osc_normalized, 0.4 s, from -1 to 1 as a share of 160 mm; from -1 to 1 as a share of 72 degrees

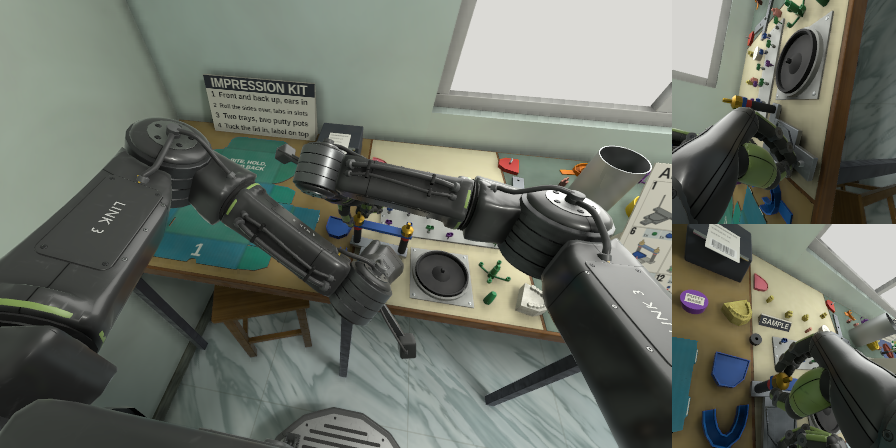R 503 42 95, -2 -4 -100, 86 -51 0, 22, tips 15 30 124, 23 66 125, 7 68 125, -10 43 56, -22 42 51. L 405 -1 26, 28 32 -90, -77 64 -2, 0, tips 10 -39 123, 22 -42 120, 6 -51 124, -10 -41 61, -22 -40 55. Base. Camera 97 14 561, 63 11 -77, 17 -98 0

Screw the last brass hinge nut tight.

[-0.008, -0.005, 0.001, 0.010, 0.004, 0.436, 0.54, 0.000, 0.000, 0.000, 0.000, 0.000, 0.000, 0.000, 0.000, 0.000, 0.000, 0.000, 0.000, 0.000, 0.000, 0.000, 0.000, 0.001, 0.000, 0.000, 0.000, 0.000, 1.00, 0.000, 0.000, 0.000, 0.000, 0.000, 0.000, 0.000, 0.000, 0.000, 0.000, 0.000, 0.000, 0.000, 0.000, 0.000, 0.000, 0.000, 0.000]
